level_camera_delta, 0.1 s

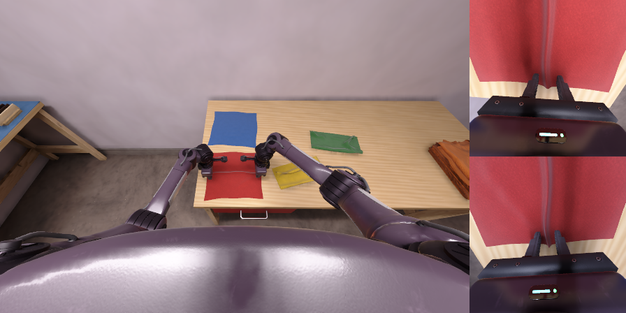R 126 780 376, 0 100 0, -2 0 100, 28. L -134 780 370, 0 100 0, 1 0 -100, 36. Base. Head 0 58. Camera 1594, 0 85 53, 100 0 0

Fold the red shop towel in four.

R502501500500500500497 L502501500500500500495 B500500500
